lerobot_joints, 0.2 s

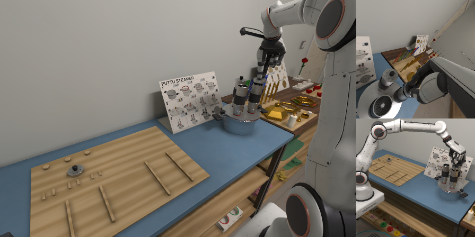R joints 42 20 75 -39 61 19, 546 -511 327, 0 -4 -100, 35 -94 3, 7, tips 20 51 176, 33 78 178, 9 82 178, -15 61 79, -31 60 72. Torso joints 527. Base. Camera 79 341 571, 70 -51 -50, -58 -82 2
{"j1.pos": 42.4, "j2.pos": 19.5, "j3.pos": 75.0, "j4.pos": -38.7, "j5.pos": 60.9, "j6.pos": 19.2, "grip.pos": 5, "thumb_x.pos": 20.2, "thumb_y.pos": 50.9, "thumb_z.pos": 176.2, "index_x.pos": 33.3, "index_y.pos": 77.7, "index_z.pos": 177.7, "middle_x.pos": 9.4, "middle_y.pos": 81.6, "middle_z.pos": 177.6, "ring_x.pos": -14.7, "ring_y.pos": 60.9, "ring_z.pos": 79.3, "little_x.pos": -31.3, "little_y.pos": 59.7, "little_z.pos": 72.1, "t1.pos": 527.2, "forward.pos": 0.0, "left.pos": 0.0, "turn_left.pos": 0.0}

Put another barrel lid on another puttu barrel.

{"j1.pos": 42.4, "j2.pos": 19.6, "j3.pos": 76.2, "j4.pos": -38.6, "j5.pos": 59.6, "j6.pos": 20.3, "grip.pos": 0, "thumb_x.pos": 19.8, "thumb_y.pos": 57.8, "thumb_z.pos": 174.2, "index_x.pos": 32.6, "index_y.pos": 75.0, "index_z.pos": 176.0, "middle_x.pos": 9.1, "middle_y.pos": 76.5, "middle_z.pos": 175.1, "ring_x.pos": -15.1, "ring_y.pos": 61.3, "ring_z.pos": 78.7, "little_x.pos": -30.6, "little_y.pos": 59.6, "little_z.pos": 72.2, "t1.pos": 527.2, "forward.pos": 0.0, "left.pos": 0.0, "turn_left.pos": 0.0}
